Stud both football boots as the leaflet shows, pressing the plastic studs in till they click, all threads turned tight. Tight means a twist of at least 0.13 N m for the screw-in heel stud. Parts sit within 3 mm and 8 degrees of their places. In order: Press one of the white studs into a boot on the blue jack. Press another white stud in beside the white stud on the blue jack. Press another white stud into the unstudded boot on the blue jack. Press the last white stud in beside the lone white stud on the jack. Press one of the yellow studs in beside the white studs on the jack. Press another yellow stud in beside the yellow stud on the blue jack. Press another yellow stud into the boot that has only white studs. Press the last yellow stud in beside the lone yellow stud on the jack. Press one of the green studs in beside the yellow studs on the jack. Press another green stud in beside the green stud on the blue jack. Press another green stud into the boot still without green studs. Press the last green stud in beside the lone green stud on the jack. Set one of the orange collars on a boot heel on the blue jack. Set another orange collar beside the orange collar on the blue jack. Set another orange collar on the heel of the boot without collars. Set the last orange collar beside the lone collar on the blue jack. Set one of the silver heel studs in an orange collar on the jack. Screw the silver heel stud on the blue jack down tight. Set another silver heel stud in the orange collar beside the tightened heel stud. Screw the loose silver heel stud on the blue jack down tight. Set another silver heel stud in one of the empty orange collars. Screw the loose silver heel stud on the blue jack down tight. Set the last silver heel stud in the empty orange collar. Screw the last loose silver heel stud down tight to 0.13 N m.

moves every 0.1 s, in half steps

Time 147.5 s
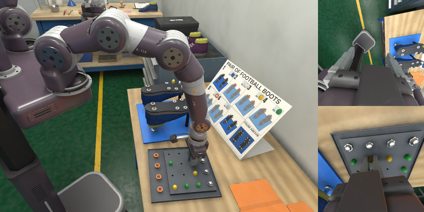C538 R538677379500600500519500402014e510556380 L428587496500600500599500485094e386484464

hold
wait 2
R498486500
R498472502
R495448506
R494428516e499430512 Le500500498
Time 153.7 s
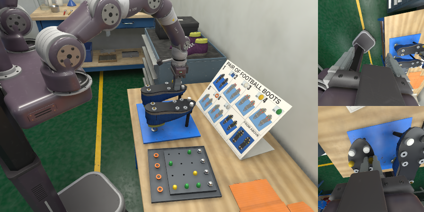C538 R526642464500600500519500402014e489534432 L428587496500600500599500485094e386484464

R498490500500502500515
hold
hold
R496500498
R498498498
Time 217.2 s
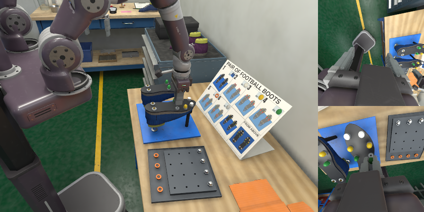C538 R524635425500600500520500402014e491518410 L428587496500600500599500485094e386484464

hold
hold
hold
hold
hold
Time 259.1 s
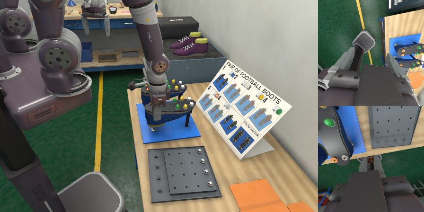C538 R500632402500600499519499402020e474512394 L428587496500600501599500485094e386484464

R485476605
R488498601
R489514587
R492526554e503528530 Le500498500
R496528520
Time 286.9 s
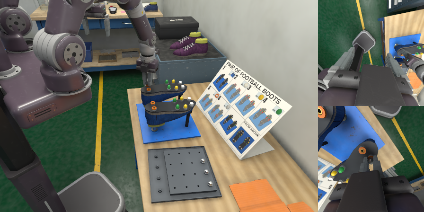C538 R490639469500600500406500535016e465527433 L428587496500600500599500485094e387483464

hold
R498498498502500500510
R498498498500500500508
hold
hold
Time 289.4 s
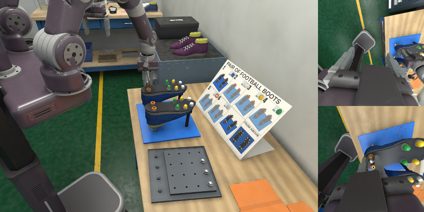C538 R490639469500600500597500525024e465526433 L428587496500600500599500485094e387483464

R498500498500392498500
R498500500500392500500
R500500500500394500500
R500500498500394498500
R498500498500394498500
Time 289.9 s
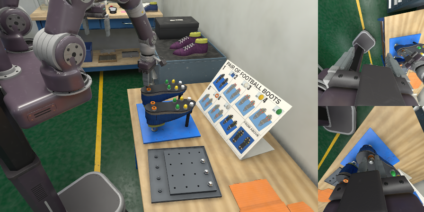C538 R490639469500600500531500595024e465526433 L428587496500600500599500485094e387483464

R498500498500392500500
R500500500500416500500
R500500500500460500500
hold
R498498498
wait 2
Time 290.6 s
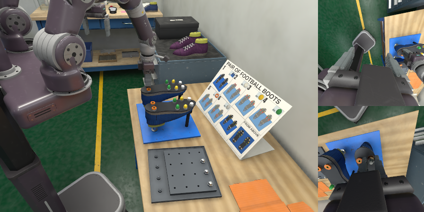C538 R490639469500600500483500599024e466527433 L428587496500600500599500485094e387483464

R498498498502500500476
hold
hold
hold
hold
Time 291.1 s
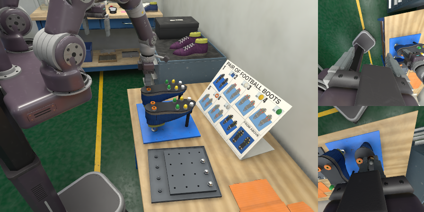C538 R490639469500600500483500599019e466526433 L428587496500600500599500485094e387483464

hold
R498498498500506500500
R498500498500544500500
R498500498498586500500
R498500498498604500500
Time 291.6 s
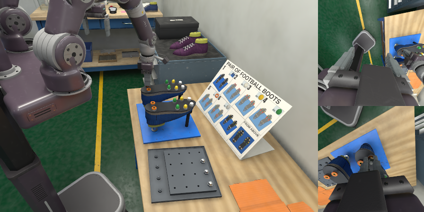C538 R490639469500600500516500599016e466526433 L428587496500600500599500485094e387483464

R498500498500606500500
R498500498500608500500e498506496 Le502500498
R498500498500606500500
R498500498500606502500
R498500498500608502500
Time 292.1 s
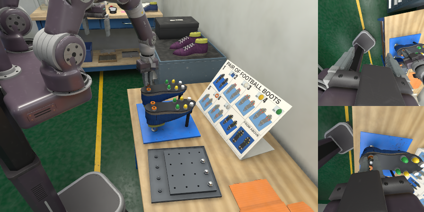C538 R490639469500600500587500549016e465527433 L428587496500600500599500485094e387483464

R498500498500608500500
R498500498500608500500
R498500498500608500500
R498500498500608502500
R498500498502608502500
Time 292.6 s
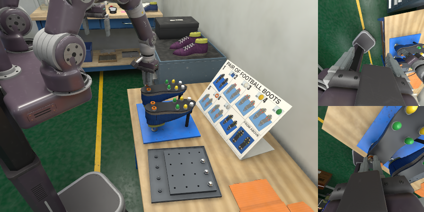C538 R490639469500600499583500444016e466527433 L428587496500600500599500485094e387483464

R498500498502606500500
R498500498500608500500
R498500498500608500500
R498500498500608500500
R498500498502608500500
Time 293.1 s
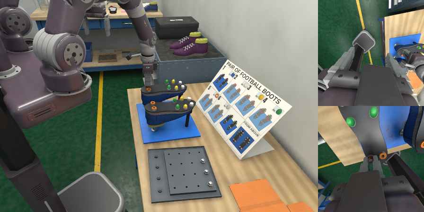C538 R490639469500600500496500400016e466527433 L428587496500600500599500485094e387483464

R498500498502606500500
R498500498502608502500
R498500500500606502500e498506496 Le502500500
R498500500500608500500
R498500500500608500500
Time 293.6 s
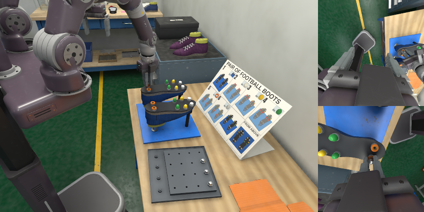C538 R490640469500600500414500449016e465527433 L428587496500600500599500485094e387483464

R498500500500608500500
R498500500500606500500
R498500500500600500500
R498500500500564500500
hold
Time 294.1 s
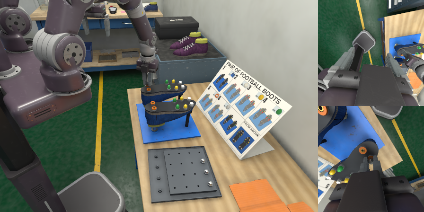C538 R490640469500600500406500533016e466527433 L428587496500600500599500485094e387483464

hold
R498500500500500500500
hold
hold
R498500500500498500510
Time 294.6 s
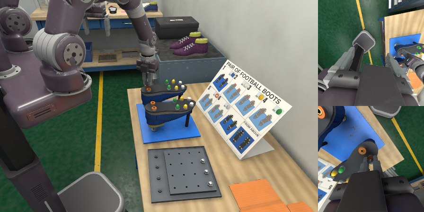C538 R490640469500600500406500535016e466527433 L428587496500600500599500485094e387483464

R498500500500498500508
hold
hold
R500496498502492500500
R500496498502456500500
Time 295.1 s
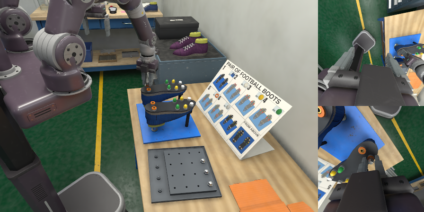C538 R489640469500600500406500534024e466527433 L428587496500600500599500485094e387483464

R498496498500414500500
R498496498500396498500
R498496498500392498500
R498496498500394500500
R498496500500394500500
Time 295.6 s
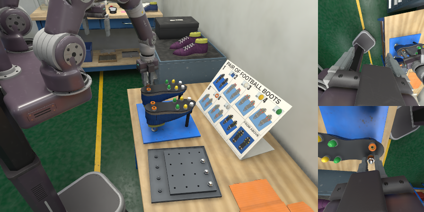C538 R489639469500600500416500446024e465526433 L428587496500600500599500485094e387483464

R500496498500392500500
R500496498500390500500
R500496498500394500500
R498496500500394498500
R498498500500392498500
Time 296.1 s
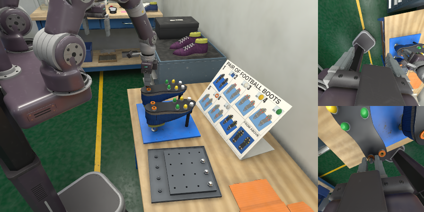C538 R490639469500600500501500400024e466526433 L428587496500600500599500485094e387483464

R498498498500392500500
R498498498500394500500e498506496 Le502500498
R498498498500394500500
R500498498500392500500
R500498498500394500500
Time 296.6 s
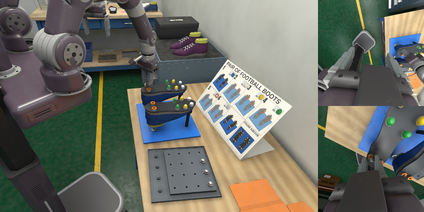C538 R490638469500600500585500448024e465526432 L428587496500600500599500485094e387483464

R498500498500392498500
R498500498500392498500
R498500500500392500500
R498500500500394500500
R498500498500394498500
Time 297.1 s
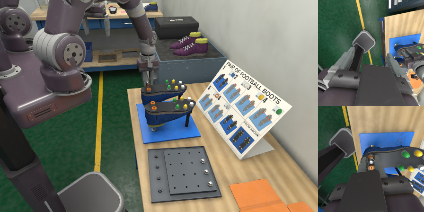C538 R490639469500600500590500543024e465526433 L428587496500600500599500485094e387483464

R498500498500392498500
R498500498500392500500
R500500498500392500500
R500500498500394498500
R498502498500400498500
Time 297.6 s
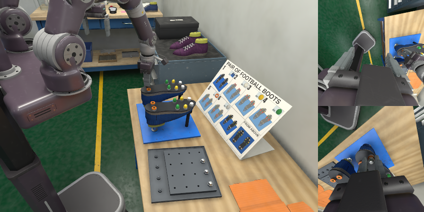C538 R490639469500600500511500599024e466527433 L428587496500600500599500485094e387483464

R498500500500438500500
R498498500500478500500
hold
hold
R500498498500500500476
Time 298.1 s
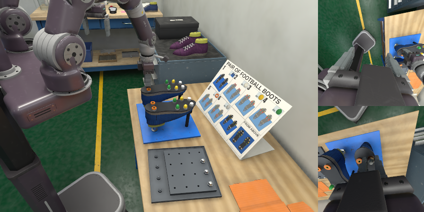C538 R489640469500600500483500599024e465527433 L428587496500600500599500485094e387483464

hold
hold
hold
R500498498502508500500
R500500498502546500500
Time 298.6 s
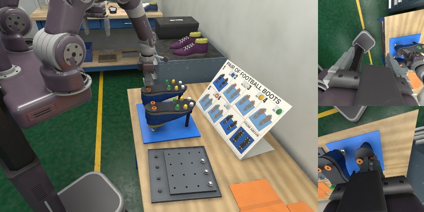C538 R489640469500600500489500599016e466527433 L428587496500600500599500485094e387483464

R500500498500586500500
R500500498500604500500
R500500498500606500500
R498500498500606500500
R498500498500606500500e498506496 Le500500502
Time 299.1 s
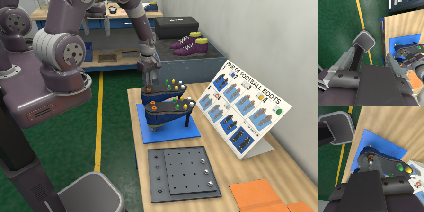C538 R490640469500600500575500566016e466527434 L428587496500600500599500485094e387483464

R498500498500608500500
R498500498500608502500
R498500498500606502500
R498500498500608500500
R498500498500610500500
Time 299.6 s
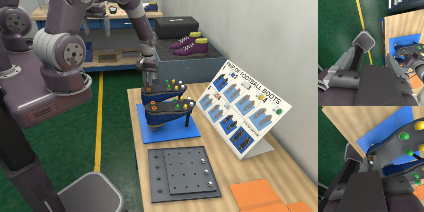C538 R490640469500600499596500471016e465527433 L428587496500600500599500485094e387483464

R498500498500606500500
R498500498502608500500
R498500498502606500500
R498500498500608502500
R498500498500608502500
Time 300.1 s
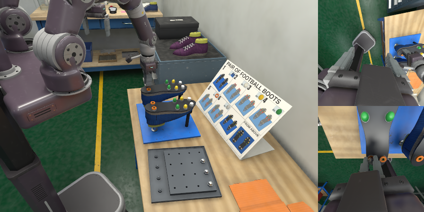C538 R490640469500600500527500404016e466527433 L428587496500600500599500485094e387483464

R498500498500608500500
R496500498500608500500
R496500498502608500500
R498500500502606500500
R498500500500608500500e498506496 Le502500498
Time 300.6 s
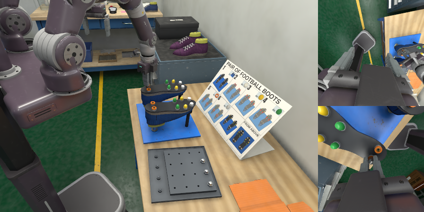C538 R490640469500600500433500426016e466527433 L428587496500600500599500485094e387483464

R498500500500608500500
R498500500500608500500
R498500500502608500500
R498500500502608500500
R498500500500600500500
